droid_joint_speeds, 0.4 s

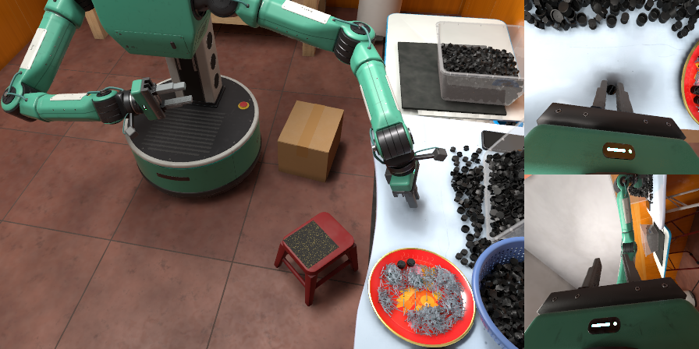R joints 60 14 -73 105 -40 22 25, 431 227 243, -24 96 15, -15 12 -98, 40. L joints 29 77 -28 67 -124 76 69, 501 847 22, 8 42 -91, 99 -16 1, 18. Torso joints 276. Camera 1195 643 920, -61 -18 -77, -22 97 -6

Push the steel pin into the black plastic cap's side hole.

[0.00, 0.00, 0.00, 0.00, 0.00, 0.00, 0.00, 0.64, -0.01, -0.01, -0.01, -0.01, -0.01, -0.02, 0.01, 1.00, 0.000]
